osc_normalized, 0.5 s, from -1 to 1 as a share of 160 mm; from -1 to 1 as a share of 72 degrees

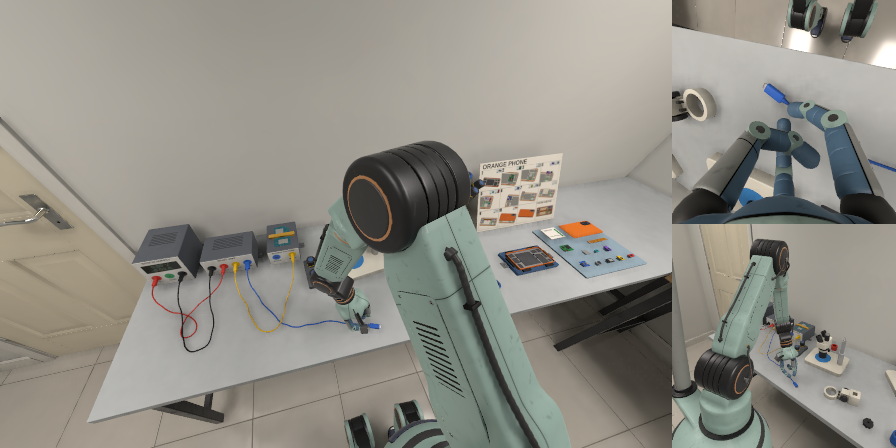R 315 43 803, -15 -39 -91, 31 85 -42, 20, tips 0 27 98, 12 6 146, -12 7 147. Base. Camera 55 192 1498, 70 -16 -70, -22 -98 0

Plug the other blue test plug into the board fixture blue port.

[-0.010, -0.017, -0.019, 0.000, 0.000, 0.000, 0.71, 0.000, 0.006, -0.003, 0.000, 0.000, 0.000, 0.000, 0.000, 0.000, 0.000, 0.000, 0.000]
